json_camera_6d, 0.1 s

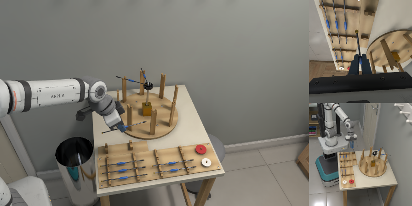R -119 89 940, 31 58 75, -39 -64 66, 7. Camera 880, 6 -72 -69
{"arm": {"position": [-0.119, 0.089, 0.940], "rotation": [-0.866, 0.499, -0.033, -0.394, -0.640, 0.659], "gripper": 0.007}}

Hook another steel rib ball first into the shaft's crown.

{"arm": {"position": [-0.099, 0.041, 0.947], "rotation": [-0.828, 0.551, -0.098, -0.481, -0.611, 0.629], "gripper": 0.000}}
